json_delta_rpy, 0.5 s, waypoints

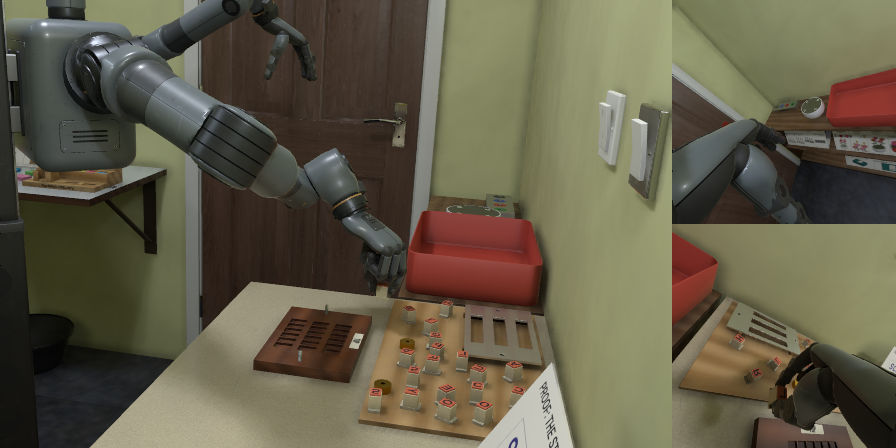R 476 -399 81, 1 -1 -100, 38 -92 2, 4, tips 16 33 123, 25 62 125, 6 45 63, -14 42 57. L 588 148 414, 0 0 -100, -100 0 0, 96, tips 17 13 122, 29 -106 123, 6 -107 125, -18 -107 121. Camera -250 -1318 506, 54 80 -26, 83 -55 5

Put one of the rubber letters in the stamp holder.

{"right": {"position": {"x": -81.5, "y": -9.6, "z": -8.4}, "rotation": {"roll": 0.0, "pitch": 0.4, "yaw": 4.5}, "grip": 0.00, "thumb": {"thumb_x": 5.0, "thumb_y": 14.0, "thumb_z": -5.0}, "index": {"index_x": -0.9, "index_y": -14.0, "index_z": -4.8}, "middle": {"middle_x": 0.0, "middle_y": 0.0, "middle_z": -0.1}, "ring": {"ring_x": 0.1, "ring_y": 0.5, "ring_z": 0.0}}, "left": {"position": {"x": 0.2, "y": 0.2, "z": -0.1}}}
